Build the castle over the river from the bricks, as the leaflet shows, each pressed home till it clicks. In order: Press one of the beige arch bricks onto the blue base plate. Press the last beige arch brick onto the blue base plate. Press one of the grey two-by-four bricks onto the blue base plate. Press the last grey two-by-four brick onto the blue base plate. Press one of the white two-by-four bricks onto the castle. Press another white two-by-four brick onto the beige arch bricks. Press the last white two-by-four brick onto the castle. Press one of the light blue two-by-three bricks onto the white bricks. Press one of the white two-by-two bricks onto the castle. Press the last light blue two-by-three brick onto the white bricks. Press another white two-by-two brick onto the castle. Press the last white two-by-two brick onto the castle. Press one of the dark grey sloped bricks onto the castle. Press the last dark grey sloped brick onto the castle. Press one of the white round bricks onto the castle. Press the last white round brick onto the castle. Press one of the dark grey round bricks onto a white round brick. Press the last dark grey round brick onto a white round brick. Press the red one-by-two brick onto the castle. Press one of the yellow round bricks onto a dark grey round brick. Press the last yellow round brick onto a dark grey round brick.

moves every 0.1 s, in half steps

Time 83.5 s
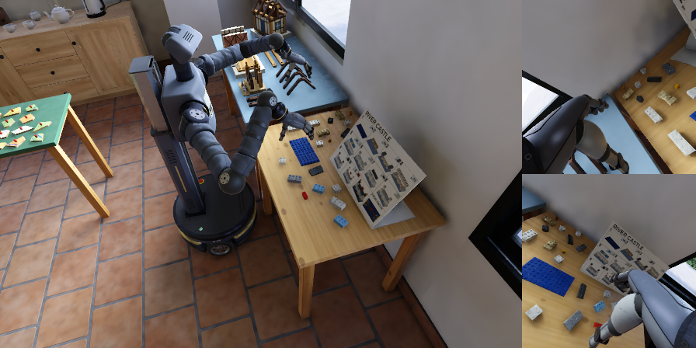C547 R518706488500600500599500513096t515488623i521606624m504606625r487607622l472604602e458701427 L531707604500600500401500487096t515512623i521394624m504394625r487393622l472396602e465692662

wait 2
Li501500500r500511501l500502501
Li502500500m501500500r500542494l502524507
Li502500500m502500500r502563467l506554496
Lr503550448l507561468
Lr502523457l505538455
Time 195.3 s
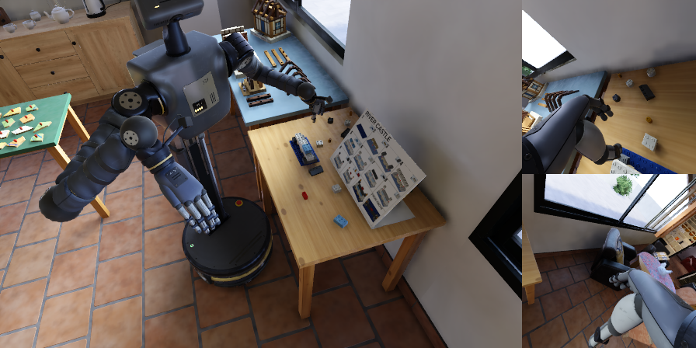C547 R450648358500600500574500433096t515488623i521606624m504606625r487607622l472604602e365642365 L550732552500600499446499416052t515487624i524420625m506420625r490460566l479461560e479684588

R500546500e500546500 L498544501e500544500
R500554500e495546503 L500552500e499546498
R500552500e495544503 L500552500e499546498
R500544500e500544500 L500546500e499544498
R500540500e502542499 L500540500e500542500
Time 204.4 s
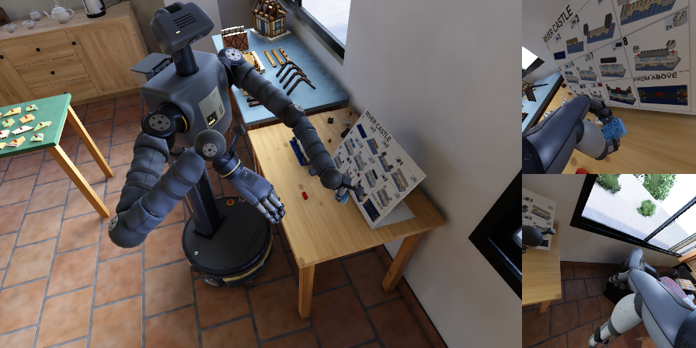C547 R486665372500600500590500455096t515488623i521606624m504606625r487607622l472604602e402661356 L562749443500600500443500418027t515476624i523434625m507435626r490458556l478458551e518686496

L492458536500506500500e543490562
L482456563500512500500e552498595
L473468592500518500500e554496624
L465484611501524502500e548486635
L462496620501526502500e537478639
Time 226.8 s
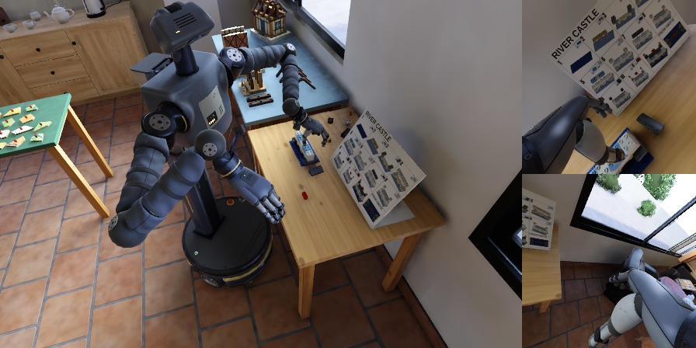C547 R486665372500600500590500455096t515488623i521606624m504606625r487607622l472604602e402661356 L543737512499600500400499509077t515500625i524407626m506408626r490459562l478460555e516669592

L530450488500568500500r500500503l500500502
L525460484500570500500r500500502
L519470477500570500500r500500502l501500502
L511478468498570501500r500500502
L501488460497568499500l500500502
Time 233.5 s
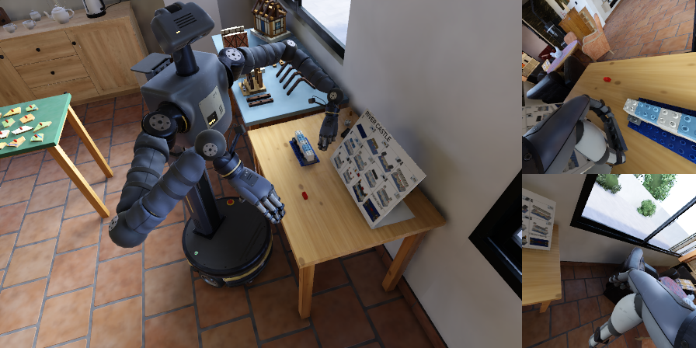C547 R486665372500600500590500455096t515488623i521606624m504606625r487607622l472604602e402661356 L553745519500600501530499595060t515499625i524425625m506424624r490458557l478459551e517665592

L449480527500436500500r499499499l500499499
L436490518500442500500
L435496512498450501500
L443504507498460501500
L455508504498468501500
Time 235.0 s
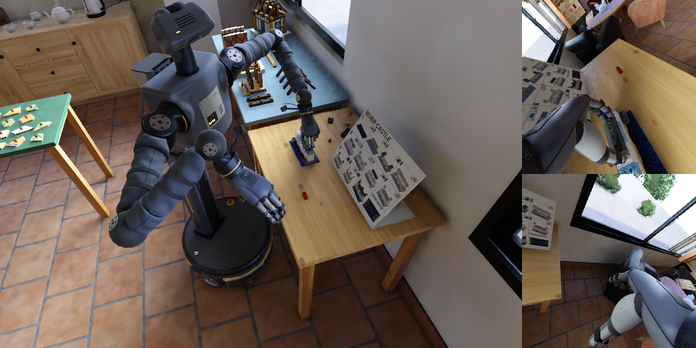C547 R487665372500600500590500455096t515488623i521606624m504606625r487607622l472604602e402661356 L534749523497600501474498597059t515499625i524426625m506425624r490458556l478458551e503657606

hold
hold
hold
L500508500499500503500t502477500i498513497m500507498r500500501l501501501
L500516500500500504500t503462496i498520495m499514496
L498522501500500504500t503459496i498520495
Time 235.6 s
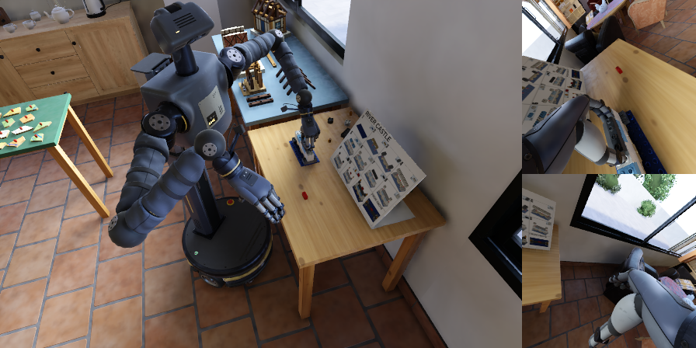C547 R486665372500600500590500455096t515488623i521606624m504606625r487607622l472604602e402661356 L534749522495600501474498597058t515499625i524427625m506426623r490458557l478459551e503658606

L498528501t503458495i498521495m499514497r500499499l500499500
L498534501m500515496
L497540502m500514496
L500542504
L503538508
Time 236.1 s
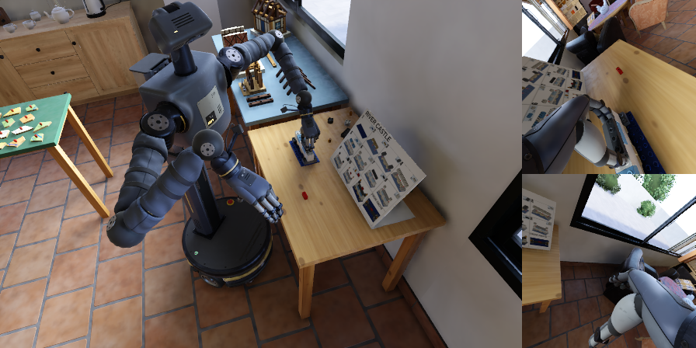C547 R485665372501600500590500456096t515488623i521606624m504606625r487607622l472604602e402661356 L534750522496600499474500597058t515502624i524430624m506430623r490457556l478458551e504659605

L503526508
L500512507
L500510507
hold
hold
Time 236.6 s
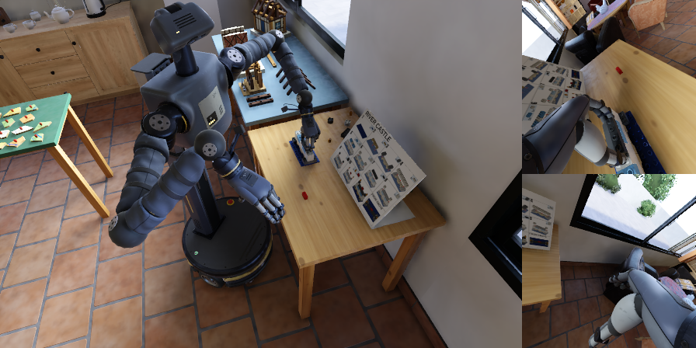C547 R486665372500600500590500455096t515488623i521606624m504606625r487607622l472604602e402661356 L534750522495600500474499597058t515500624i524428625m506428623r490457556l478458551e503658606

hold
L501506502501500502500t501467498i498515496m499511497
L500502500t500489501i499505499m500504499
L500502500500500500500t500501500i500499500m500499500
L500500500t500502500i500498500m500498500
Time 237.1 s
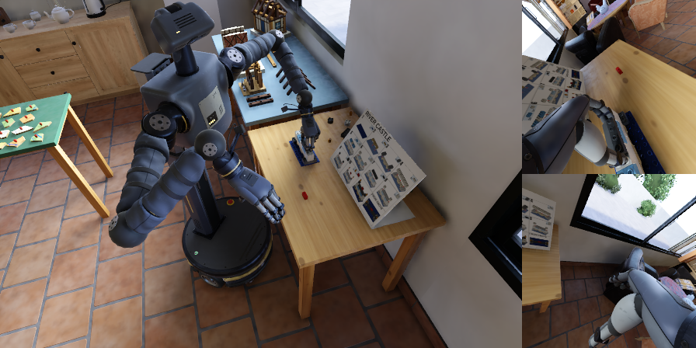C547 R486665372500600500590500455096t515488623i521606624m504606625r487607622l472604602e403661356 L534750522495600499474499597060t515502624i524427625m506427623r490457556l478458551e503658606

L500492500t500503500i500497500m500497500
L500484500t500503500i500496500m500497500
L502478499
L500480500t500499500i500490500m500489501r500500503l500500502
L500488500t500496500i500488500m500488501r500502506l501502505
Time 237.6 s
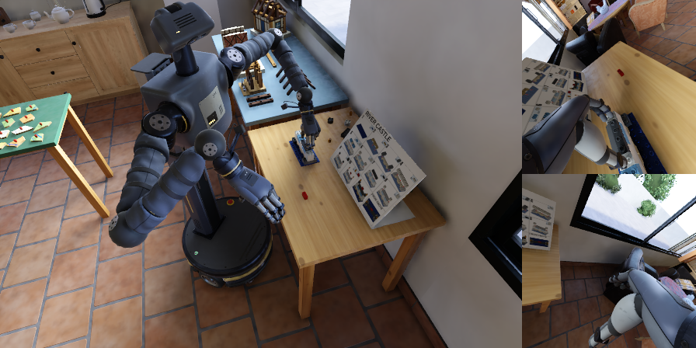C547 R486665372500600500590500455096t515488623i521606624m504606625r487607622l472604602e403661356 L534746522495600500474499597070t515505624i524421625m506421624r490457557l478458552e502657607

L500496500t500495500m500490501r500501504l500502503
Lt500494500i500495500r500502505l501502505
Lt500494500m500498501r500501504
L500500500499500503500t500496500i500506500m500505500r500501505l501501504
L502498503498500508500t500490500i500513500m500512500
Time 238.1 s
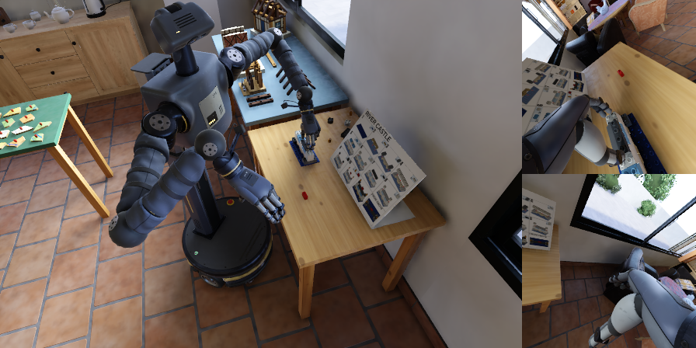C547 R486665372500600500590500455096t515488623i521606624m504606625r487607622l472604602e403661356 L534745522495600500474499597072t515497624i524411625m506411625r490459564l479461558e502656607

L503496505497500511500t500488500i500513500m500512500
L503494505497500514500t500488500i500512500m500512500
L505494504496500517500t500489500i500505500m500505500
L505496504496500517500t500491500i500504500m500505500
L503498505495500515500t500498500m500502500r500500499
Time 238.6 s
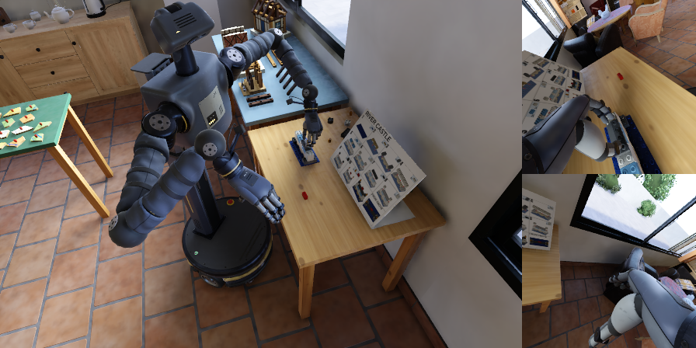C547 R486665372500600500590500455096t515488623i521606624m504606625r487607622l472604602e402661356 L534744523482598497474499597040t515482624i524427625m506426625r490460566l479461560e503657606

L501500506495500515500t500499500r500500499
L503500505496500517500t500498500i500501500m500501500
L503502505496500517500t500491498i499503499m500504499r500500498l500500498
L502502503496500517500t500497500i500501500m500501500r500500501l501500500e514504489
L503504505496500517500t500501500i500499500m500499500r500500501l500500501
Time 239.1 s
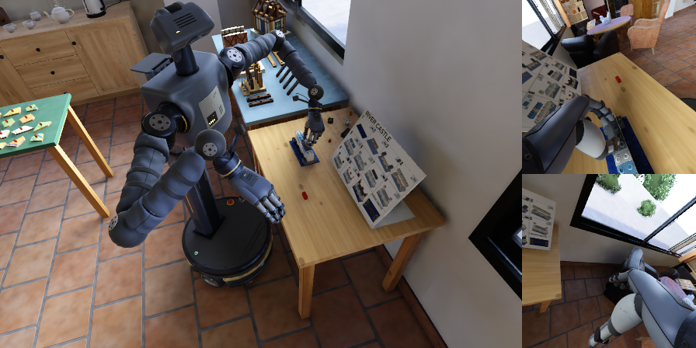C547 R486665372500600500590500455096t515488623i521606624m504606625r487607622l472604602e402661356 L534744524466594492475499597029t515474624i523431625m506431625r490460565l479461559e505658605

L505504504495500515500m500498501l500500501
L501508506495500515500
L503508505497498514500
L501514502499498506500
L497522499501500494500
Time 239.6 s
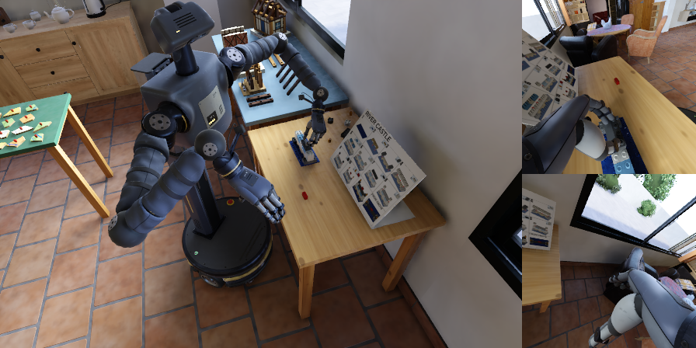C547 R486665372500600500590500455096t515488623i521606624m504606625r487607622l472604602e402660356 L535745525456589489474499597034t515478624i524429625m506429625r490460566l479461560e507660602

L497526502503500489500i500499501
L497534502504500491500
L498536504502500503500
L498538504500500514500t499496500i498498501m500502499
L496536505498502520500t499491499i498500501m500504499r500500498l500500498
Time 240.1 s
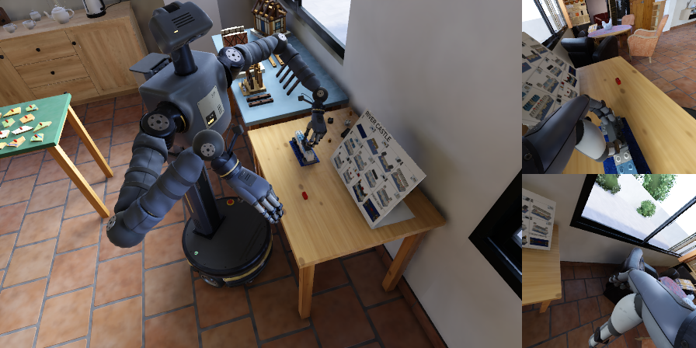C547 R486665372500600500590500455096t515488623i521606624m504606625r487607622l472604602e402660356 L536746525457589487474501597036t516481624i525432624m506429625r490460566l479461560e508661602

L494534506500502519500t500487498i498502500m500506498r500500497l501500497
L493524504503500508500
L489514502504500495500t499489498i498502500m500502499r500500497l501499497
L489502502505500490500t500491499m500498501r500500497
L492496505506500491500t500506502i499496502m500494502r500500502l500500503
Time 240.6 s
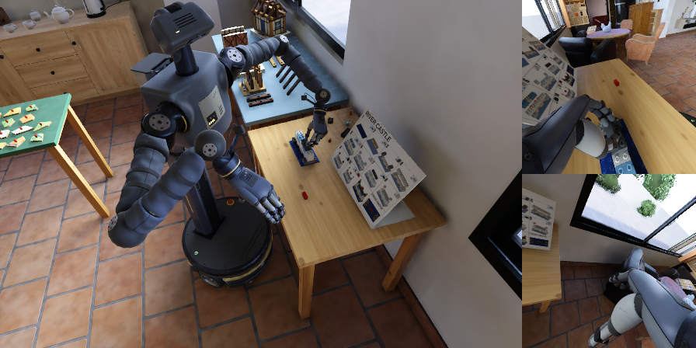C547 R486665372500600500590500455096t515488623i521606624m504606625r487607622l472604602e402661356 L536746525453587487475500597022t515470623i524432624m506434624r490460562l479460555e508662601

L493496504r500500504
Lt500507501i500496501r500500504
Lt500505500i500499500
L500500500
R500500500 L500498500t500506500i500498499m500497500
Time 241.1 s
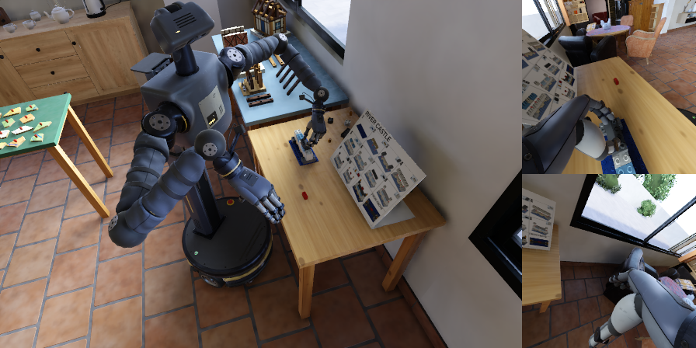C547 R486665372500600500590500455096t515488623i521606624m504606625r487607622l472604602e402660356 L535746525454588489475499597034t515477624i523428626m506429625r490460566l479461559e508661602

L500492500
L500486500499500498500t500503500
L506476501498498497500t500499500
L520476506496492493500
L551490518487478482500
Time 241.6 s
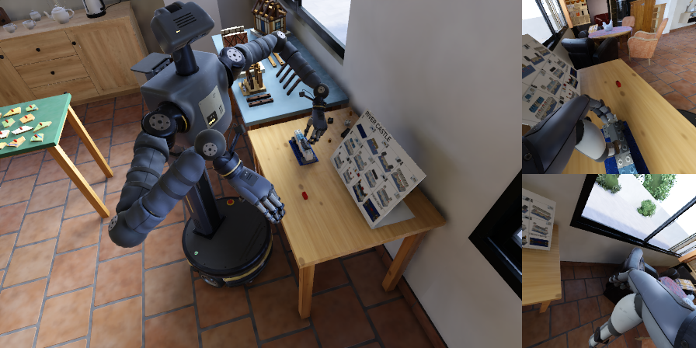C547 R486665372500600500590500455096t515488623i521606624m504606625r487607622l472604602e402660356 L536742526456589487473501596041t515481624i523426625m506426625r490460566l479461559e506659604

L575512529481466474500
L585530539482462471500
L582536541485466472500
L560526536490474480500
L539512532496482486500
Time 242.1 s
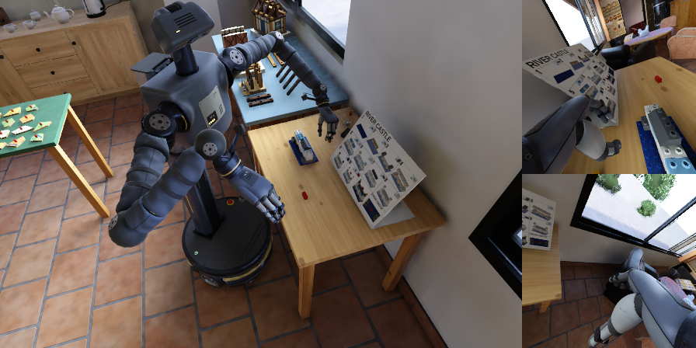C547 R487665373500600500590500455096t515488623i521606624m504606625r487607622l472604602e402660356 L556747533484592466450522584040t515480624i523426625m506426625r490460566l479461559e503660606

L532496541498486489500
L534488554501486490500
L535480563502488492500
L531474565503492493500
L530470568503492493500
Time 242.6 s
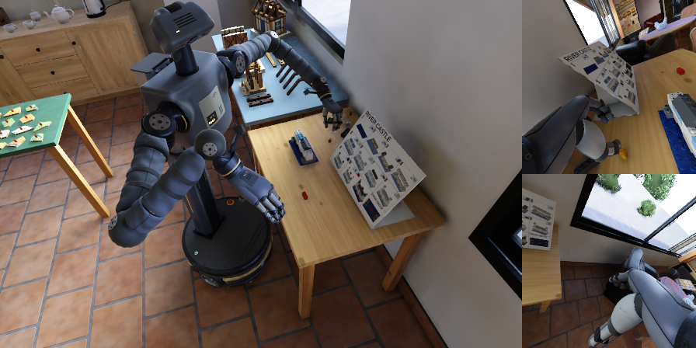C547 R486665373500600500590500455096t515488623i521606624m504606625r487607622l472604602e402660356 L567743549497593464442527576040t515480624i523426625m506426625r490460566l479461559e497660609

L546484566503486486500
L566510565504476476500e470556505
L574536548503472470500e467602492
L569554523503472470500e468626475
L553552502501478476500e477610467
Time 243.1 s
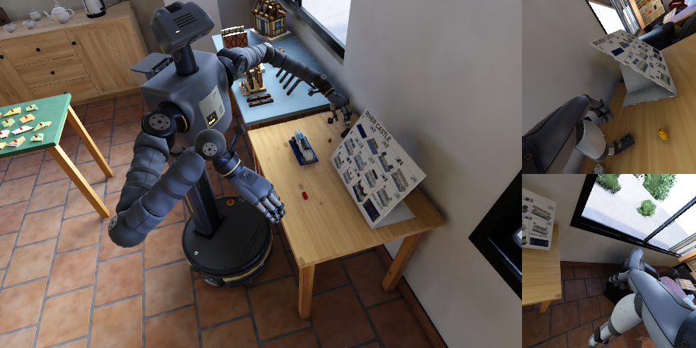C547 R486665373500600500590500455096t515488623i521606624m504606625r487607622l472604602e402660356 L584748563523592469434538565040t515480624i523426625m506426625r490460566l479461559e490677608

L533538496502486485500e485576469
L516518495502492492500e493540481
hold
hold
hold
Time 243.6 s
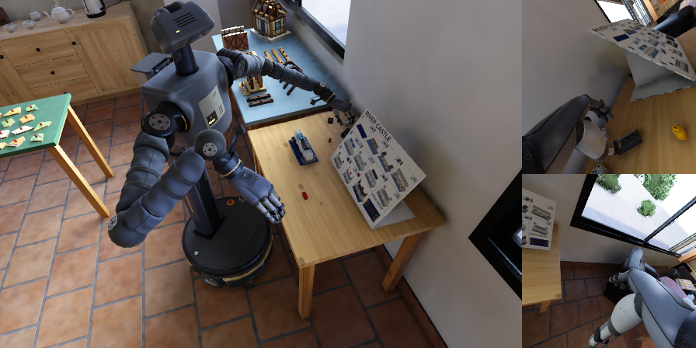C547 R486665372500600500590500455096t515488623i521606624m504606625r487607622l472604602e402660356 L589753563532591472433543560040t515480624i523426625m506426625r490460566l479461559e488688604

L501506497t500499500m500502500
L502514496500502500500t500495500i500504500m500505500
L501526497m500505500e499534479
L502532499t500496500m500505500
L500536500t500496500i500504500m500505500
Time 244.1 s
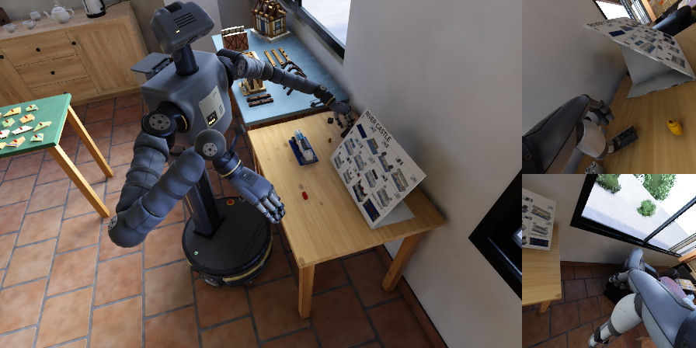C547 R486665372500600500590500455096t515488623i521606624m504606625r487607622l472604602e402660356 L589758562531591471433542561031t516476624i523429625m506431625r490460566l479461559e488693600

L500532500m500505500
L500528500t499496500i500503500m500505500
L500518500t499496500i500503500m500505500
L500510500t500496500i500503500m500505500
Lt500496500i500503500m500505500
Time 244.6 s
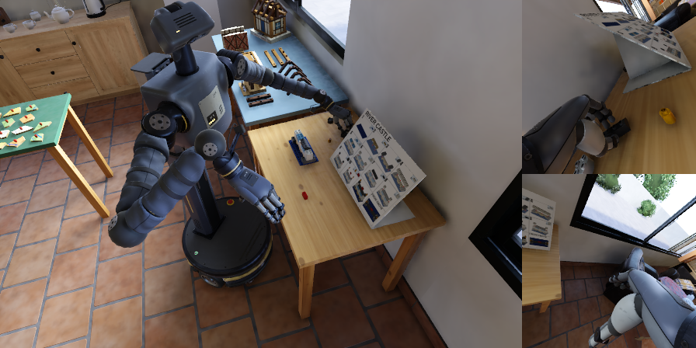C547 R486665372500600500590500455096t515488623i521606624m504606625r487607622l472604602e402660356 L589764562531590471433543561019t515470624i523434625m506439626r490460566l479461559e489698596

Lt500496500i500503500m500505500
Lt500501500i500503501m500500499
Lt500501500i500504500m500500499
Li500505500
Li500506500
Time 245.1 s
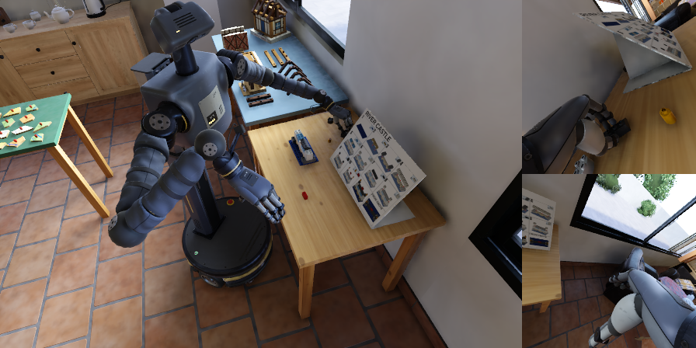C547 R486665372500600500590500455096t515488623i521606624m504606625r487607622l472604602e402660356 L589764562532591471433543561015t515470625i523440625m507440625r490460566l479461559e489698596

hold
Lt500495499i500501499m500502499
Lt501489497i499503498m500504498r500500498l500500498
L498498501t501484495i499505497m499506497r500500497
L497486499t501488497m499505498l501500497
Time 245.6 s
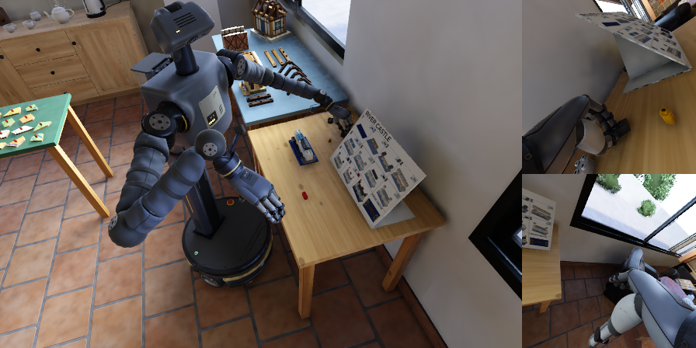C547 R486665372500600500590500455096t515488623i521606624m504606625r487607622l472604602e402660356 L589764562531591471433542561012t515467624i523441625m506441625r490460564l479461558e489698597

L494468499500498500500m499506498r500500497
L474450492500488500500i499506498r500500497l501499498
L451440486500478500500t502487496m500507497l500500498
L429448476500468500500i499507498r500500497l500500498
L417460469500462500500
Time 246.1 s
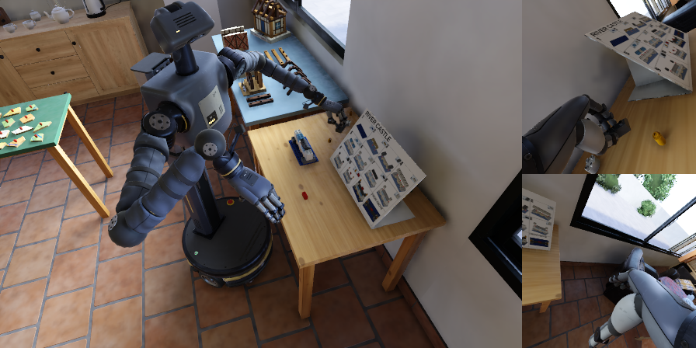C547 R486665373500600500590500455096t515488623i521606624m504606625r487607622l472604602e402660356 L577751559536591478423542547011t515467624i523442625m506442625r490460560l479461554e479684610

L409464463497460499500r500499497l500499498
L406464462497458499500
L401460462500456500500e483456518
L397458463501454502500t501486496i499506498r499499499l500499498e470494509
L391464464501450502500e464534499
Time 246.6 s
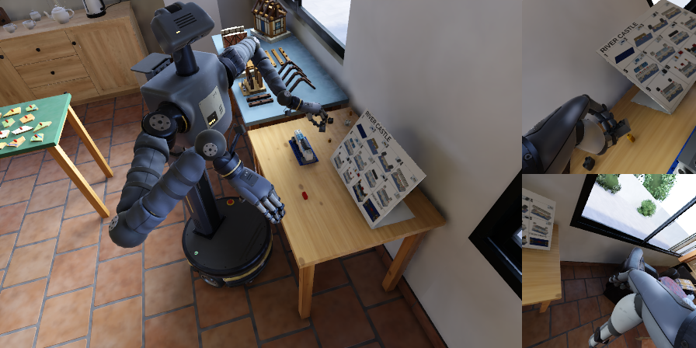C547 R486665372500600500590500455096t515488623i521606624m504606625r487607622l472604602e403661356 L551740549542590493410543512011t515467624i524442625m506442625r490459557l478459552e474668617

L391474464503448501500e456578485
L400488463503452501500t501487496m500507497r500499499e438618465
L412502465500458500500e429628450
L438514472500472500500
L466518483500484500500
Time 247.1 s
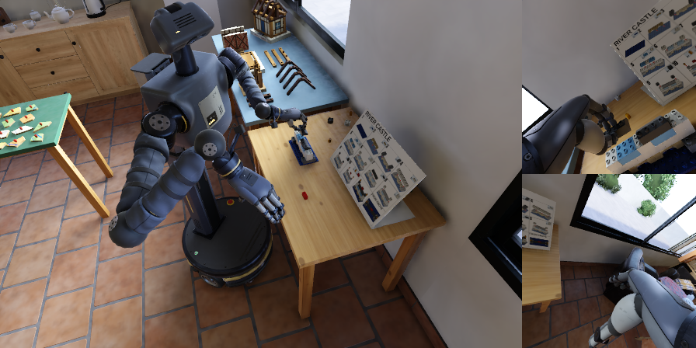C547 R486665372500600500590500455096t515488623i521606624m504606625r487607622l472604602e403661356 L529739542542590510412543480011t515467624i524442625m507442625r490458556l478459551e459693608

L489512493
L498506497
hold
hold
L496504505501502502500
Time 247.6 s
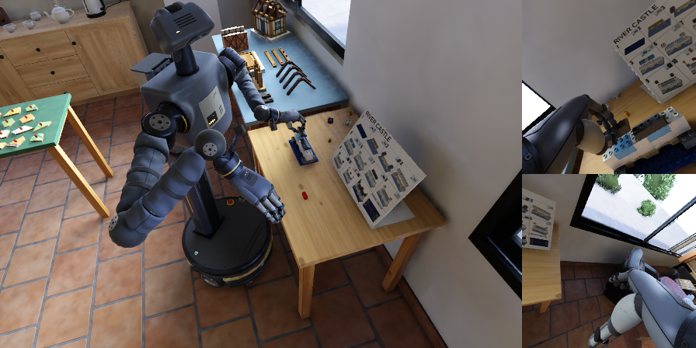C547 R486665372500600500590500455096t515488623i521606624m504606625r487607622l472604602e403661356 L528740541542590510412543478011t515467624i524442625m507442625r490458556l478459551e457696606

L494508509503502501500
L495518508
L497524502
L501524497
L501522494500502500500
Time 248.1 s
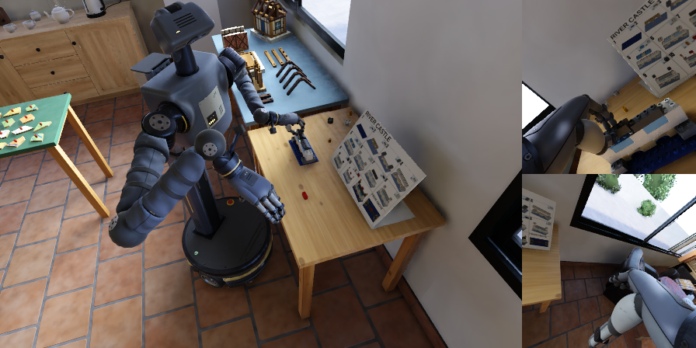C547 R486665372500600500590500455096t515488623i521606624m504606625r487607622l472604602e403661356 L527746542541590511412543480011t515467624i524442625m507442625r490458556l478459551e456696606

L500516496m499508496r500499499
L499510498
L500504500
hold
hold
L498512501t502483494i499507498m499509496
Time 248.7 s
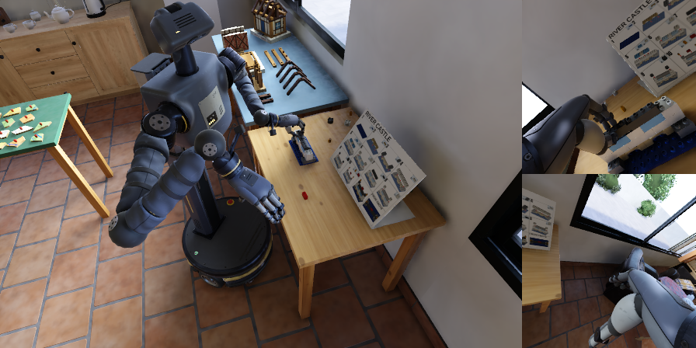C547 R486665372500600500590500455096t515488623i521606624m504606625r487607622l472604602e403661356 L527747542542590511412543480011t515467624i524442625m507442624r490457556l478459551e456697605

L498522501501502502500t502482494m499510496
L498532501501504502500
L498540501i498509497m499509497
L498544501
L499550503t501489497i499506498m500507498r500500501
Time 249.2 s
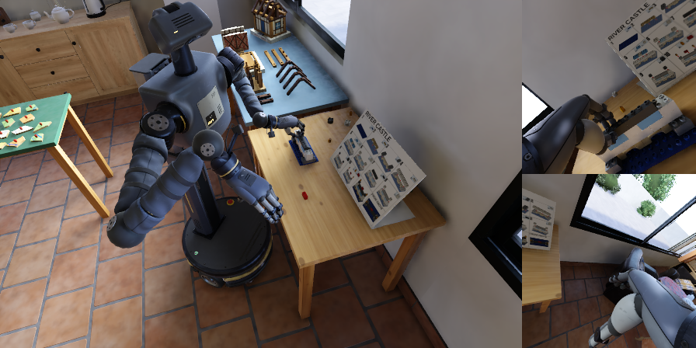C547 R485665372501600500590500456096t515488623i521606624m504606625r487607622l472604602e402661356 L527749541545589510413546482011t514465623i524439626m505438625r490457556l478459551e455698605

L502550503t501494498i499506498m500507498r500501502l500500501
L506544506l501500502
L506528506
L505510504m500509498r500500502l501501502
L505508504
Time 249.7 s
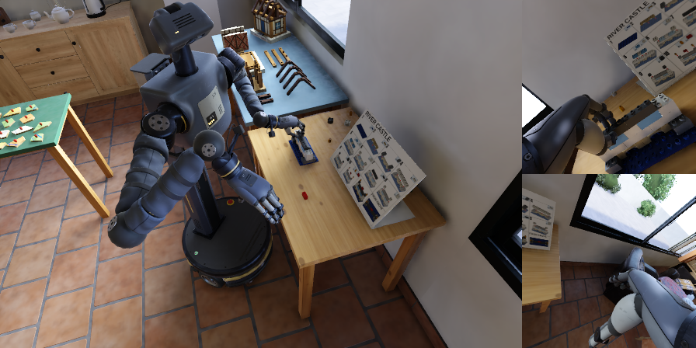C547 R486665372500600500590500455096t515488623i521606624m504606625r487607622l472604602e402661356 L527749541543590510412544482012t514466623i523439625m506439626r490458559l479459553e455697605

L502510503
Lt502492498i500505499m500506498
hold
Lt501494499i499504499m500505498
L501506502t500498500i499501500m500502500
L500502500t500501500i500499500m500499500
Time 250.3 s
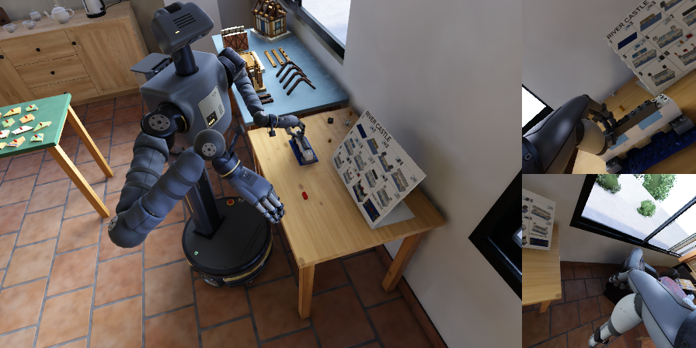C547 R486665372500600500590500455096t515488623i521606624m504606625r487607622l472604602e403661356 L527748541543590510412544482013t515466624i524439626m506439626r490458559l479460554e456697606

L500502500t500502500i500498500m500498500
L501500502t500504500i500497500m500496500
L501486502t500505500i500496500m500495500
L504466502499500498500t500513500i500487499m500487499r500501503l500500502
L510440513495500496500t500518500i500482499m500483499r500501504l500501504
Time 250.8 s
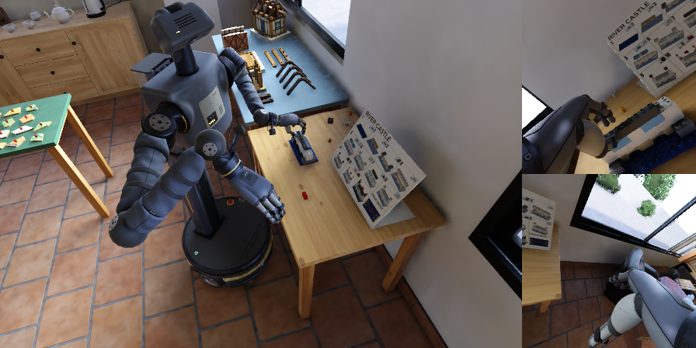C547 R486665372500600500590500455096t515488623i521606624m504606625r487607622l472604602e403661356 L527746541542590510412543482022t514471624i524435626m506433626r490458559l479460554e457695607

L522422524490504492500i500486500r500501505l500501504
L545442545481510484500r500501503
L567478559472516477500r500500502l500500502e512384546
L589516548472530485500t501501501r500500502e514416527
L601540527479542497500e527460509
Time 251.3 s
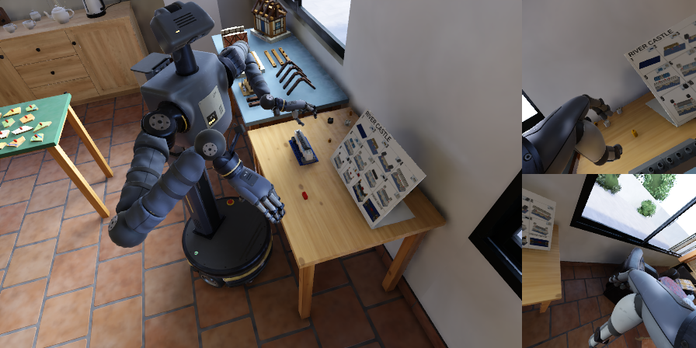C547 R486665372500600500590500456096t515488623i521606624m504606625r487607622l472604602e402660356 L542735551553584487415551485055t514488624i524418626m506418625r490459565l478461559e462671618

L607554506488550507500e542500495
L608560496495552515500e560518486
L600554506503544517500
L592540519511536517500
L579530529515528517500
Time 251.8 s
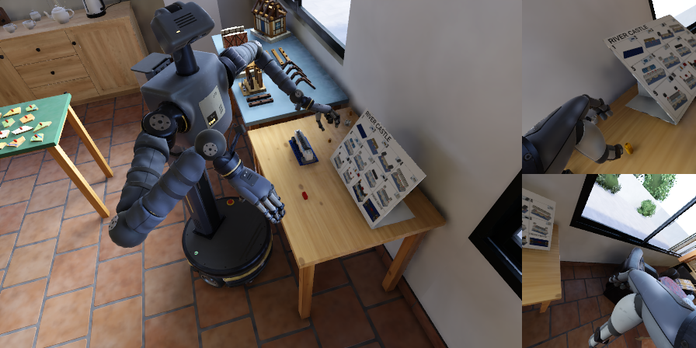C547 R487665372500600500590500455096t515488623i521606624m504606625r487607622l472604602e402661356 L566748552534588466411541517055t515488625i524418626m506418625r490459566l478461559e479672614

L568520538519520516500
L558514544521514515500
L557508550520512513500
L555506558523510514500e542494481
L554504565527506516500e534508479
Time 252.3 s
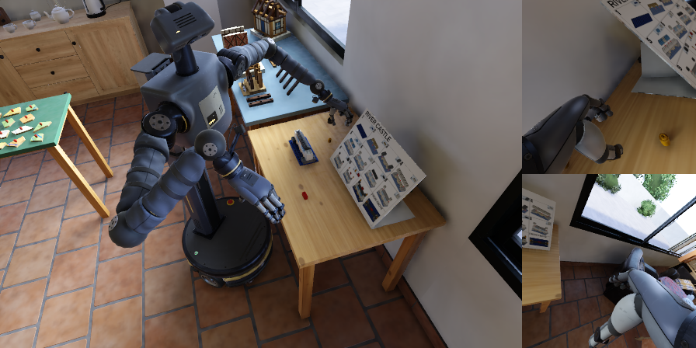C547 R486665372500600500590500455096t515488623i521606624m504606625r487607622l472604602e402661356 L584753566514597480410521539055t515488625i524418626m506418625r490459566l478461559e494669609

L558504570528506518500e534524472
L557504566525506517500
L544502548519504512500
L525500529512502509500
L510500513507502503500
